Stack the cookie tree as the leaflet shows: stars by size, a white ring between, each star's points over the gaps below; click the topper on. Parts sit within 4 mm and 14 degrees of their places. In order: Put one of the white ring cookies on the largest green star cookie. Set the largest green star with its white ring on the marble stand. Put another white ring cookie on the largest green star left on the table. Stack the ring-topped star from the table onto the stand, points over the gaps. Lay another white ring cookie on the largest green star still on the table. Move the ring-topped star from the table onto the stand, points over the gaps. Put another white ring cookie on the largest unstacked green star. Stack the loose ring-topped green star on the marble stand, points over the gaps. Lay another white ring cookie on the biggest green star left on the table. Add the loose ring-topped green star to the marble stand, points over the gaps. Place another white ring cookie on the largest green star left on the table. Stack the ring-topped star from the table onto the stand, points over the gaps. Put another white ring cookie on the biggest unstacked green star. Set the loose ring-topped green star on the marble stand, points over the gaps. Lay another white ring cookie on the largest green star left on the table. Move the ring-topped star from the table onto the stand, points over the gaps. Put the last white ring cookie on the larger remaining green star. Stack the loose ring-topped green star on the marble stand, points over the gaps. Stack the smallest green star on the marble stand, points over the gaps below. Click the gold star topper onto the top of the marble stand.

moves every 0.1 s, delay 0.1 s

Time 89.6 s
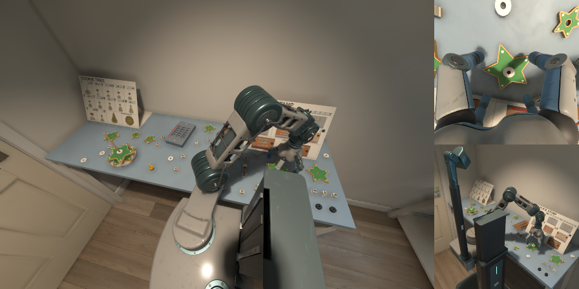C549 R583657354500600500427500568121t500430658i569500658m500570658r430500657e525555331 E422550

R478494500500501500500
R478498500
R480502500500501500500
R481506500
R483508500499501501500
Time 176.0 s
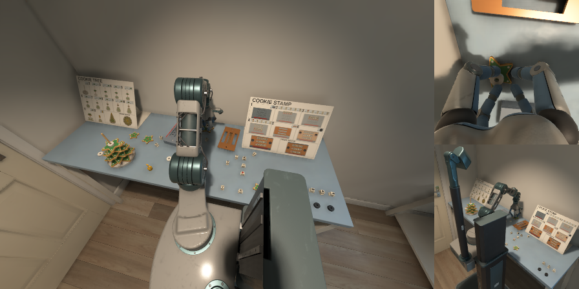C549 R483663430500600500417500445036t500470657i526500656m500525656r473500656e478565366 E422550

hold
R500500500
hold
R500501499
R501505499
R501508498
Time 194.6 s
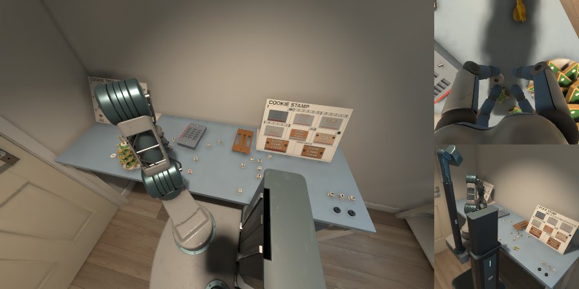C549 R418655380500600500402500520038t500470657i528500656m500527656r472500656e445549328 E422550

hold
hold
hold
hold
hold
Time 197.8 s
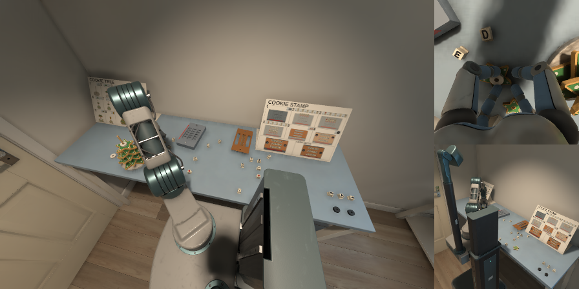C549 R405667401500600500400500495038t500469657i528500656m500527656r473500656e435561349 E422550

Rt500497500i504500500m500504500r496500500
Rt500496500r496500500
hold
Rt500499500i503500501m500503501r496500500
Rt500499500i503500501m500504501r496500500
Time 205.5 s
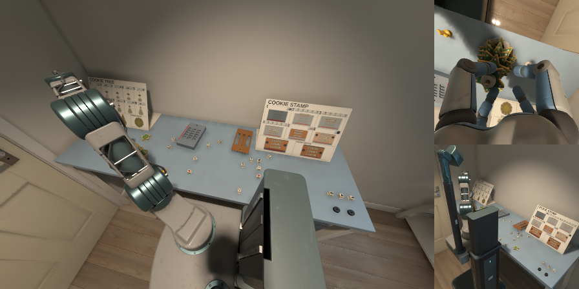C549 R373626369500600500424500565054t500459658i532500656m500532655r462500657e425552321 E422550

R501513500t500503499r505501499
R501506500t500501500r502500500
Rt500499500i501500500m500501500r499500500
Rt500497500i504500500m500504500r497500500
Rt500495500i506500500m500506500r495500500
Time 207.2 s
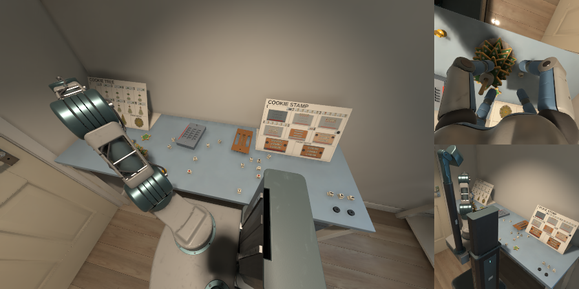C549 R370629369500600500423500564077t500452657i548500658m500548657r452500657e423553322 E422550

R462504501500491500500t500505500i495500500m500495500r504500500
R456514504500486500500t500505500i495500500m500495500r508500500
R456522506500483500500t500505500i495500500m500495500r505500500
R465533505500482500500t500505500i495500500m500495500r504500500
R475544504501482501500t500505500i495500500m500495500r504500500
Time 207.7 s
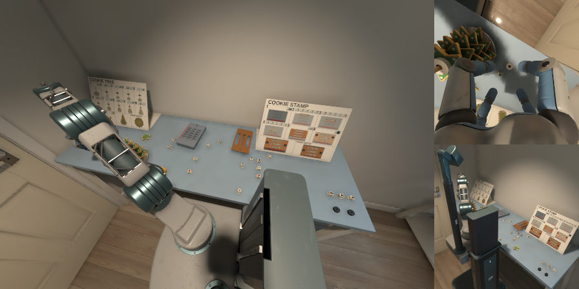C549 R349639371501600499409501542068t500457658i544500658m500544658r457500657e407567329 E422550

R482549503501483501500t500502499i496500499m500496499
R487548503500485501500t500505499i491500498m500491498r509500499
R492539502500490501500t500502500i498500500m500498500r501500500
R497528501500495501500t500504500i494500499m500494499r504500499
R500514500t500499501i503500501m500503501r497500501
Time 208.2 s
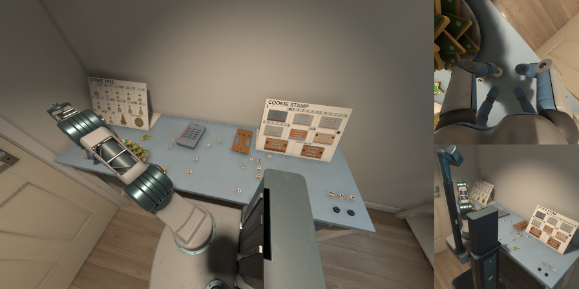C549 R342661372500600499402501521056t500462657i537500657m500537657r463500657e400577333 E422550

R500505501i502500501r498500501
R500500501
Rt500499500
R500501500i501500500
R501508500
R501515501
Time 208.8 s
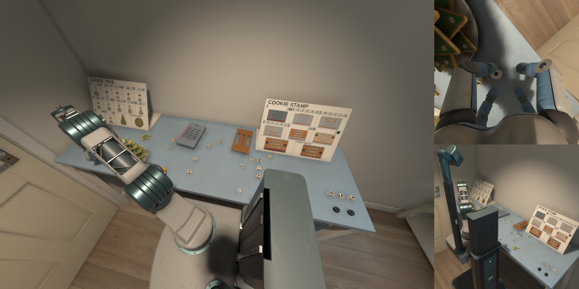C549 R342663372500600500402500521059t500461658i539500658m500539657r461500658e399577334 E422550

R501515501
R500511500t500504500i496500500m500496500r504500500
R500507500t500503499i495500499m500495499r505500499
R500506500t500503500i496500500m500497500r503500500
R500504500t500503499i496500499m500496499r505500499
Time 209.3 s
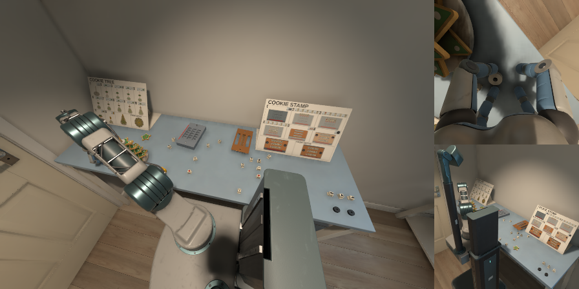C549 R342669372500600500402500521053t500464657i536500657m500536657r464500657e398579334 E422550

Rt500505499i492500498m500493498r508500498
Rt500506499m500492498
R500502499500499500500i494500498r508500498
Rt500504499i496500499m500496499
R499502499500500500500t500504499m500497500
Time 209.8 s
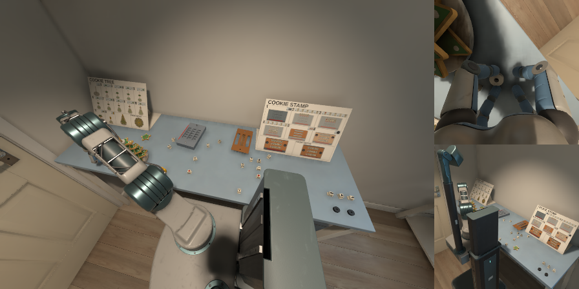C549 R342669372500600500402500520042t500467657i528500655m500528655r470500656e398579334 E422550

Rt500505499i497500500r505500499
hold
Rm500499500
hold
R499500500
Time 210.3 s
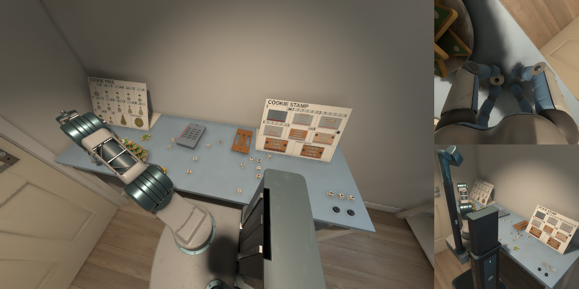C549 R342669372500600500402500521038t500469656i525500655m500526655r470500656e398579334 E422550

R500497500i501500500m500501500r504499499
R500490500t500502500i502500501r503499500
R502481502
R505472509m500501501
R510466518t500503500r504499499
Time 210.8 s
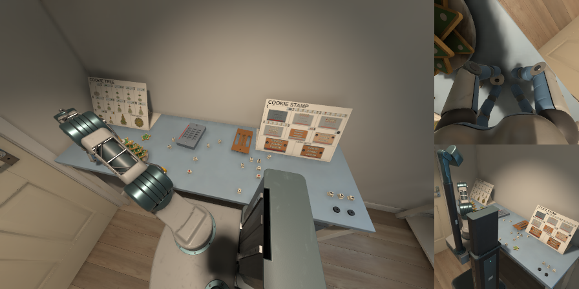C549 R343664373500600500402500520038t500470657i527500656m500527655r470500657e400577334 E422550

R515466526r504499499
R519470532t500503499r504499499
R523476536
R527483537
R531493537r504499499
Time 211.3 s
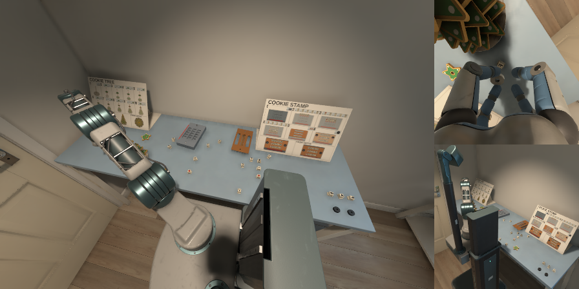C549 R353647389500600500402500520038t500471657i527500656m500527656r471500657e408576343 E422550

R534503535t500501500
R535512531
R535520528
R532526523
R528528519
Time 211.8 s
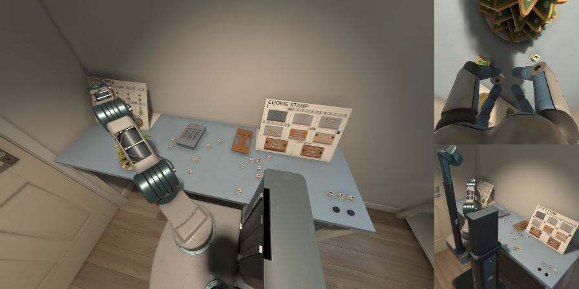C549 R371653407500600500402500520038t500470657i527500656m500527656r471500657e417576352 E422550

R519524512
R510519507
R503511502
hold
hold
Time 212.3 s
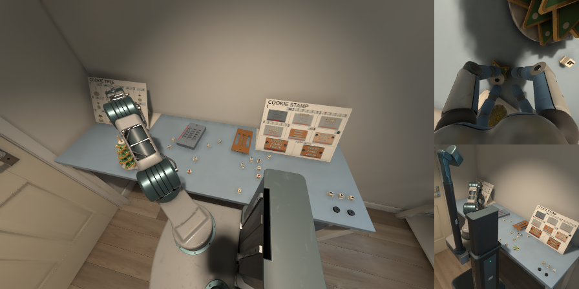C549 R378663411500600500402500520038t500470657i527500656m500527656r471500657e419578355 E422550

hold
R500505500
R500509500
R500509500
R500506500
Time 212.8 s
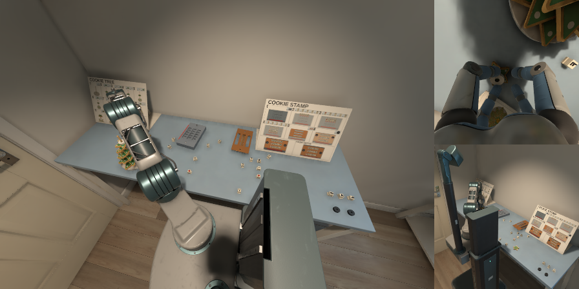C549 R378665411500600500402500521038t500470657i527500656m500527656r471500657e419579356 E422550

R500503499
Rr502499499
R500500500t500501500r501500500
Rt500499500i501500500m500501500r499500500
Rt500497500i504500500m500504500r497500500
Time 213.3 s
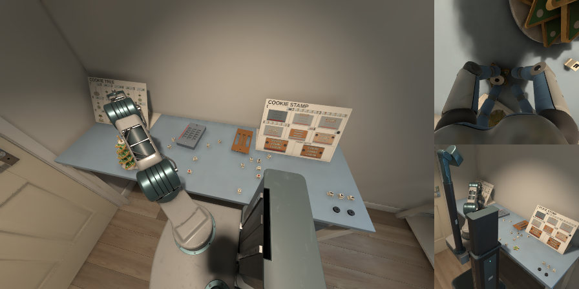C549 R378667411500600500402500521039t500470657i527500656m500527656r470500657e418579356 E422550

Rt500494500i506500500m500506500r495500500
Ri505500500
Rt500497500r496500500
Ri503500501m500503501
Ri503500501r498500500
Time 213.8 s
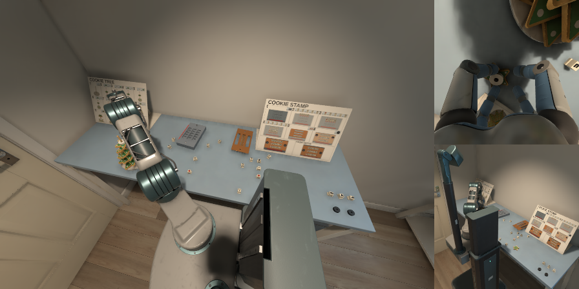C549 R378667411500600500402500521050t500464657i532500656m500533656r465500658e418579356 E422550

Ri503500501m500503501
hold
Ri502500501
hold
R500499500t500494500i507500500m500506500r494500500
R500491500t500491500i509500500m500509500r491500500
R499481499500501500500
R495476497500504500500i505500500
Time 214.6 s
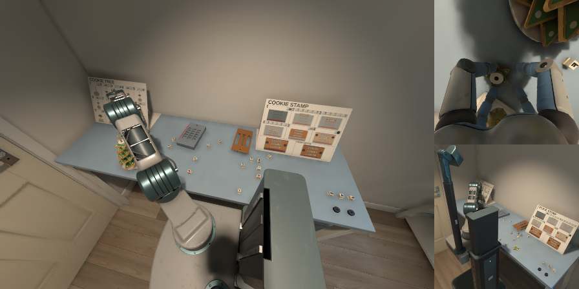C549 R378663411500600500402500521067t500456657i543500657m500543657r457500658e419578355 E422550

R490479495500506500500
R492498496500505500500m500501500
R496514498500503500500
R500514500
R500505500500501500500
